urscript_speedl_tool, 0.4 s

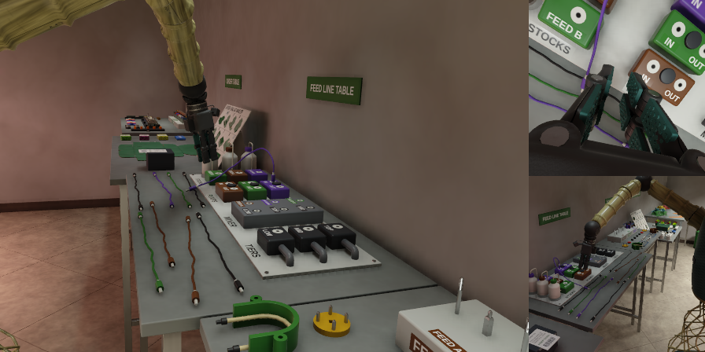R -173 249 1377, 19 97 13, 56 0 -83, 21. Camera 378, 1 22 98, 100 -4 0

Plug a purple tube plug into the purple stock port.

speedl(in_tool([-0.002, -0.115, 0.100, -0.03, -0.41, 0.19]), a=5)
rq_move(208)
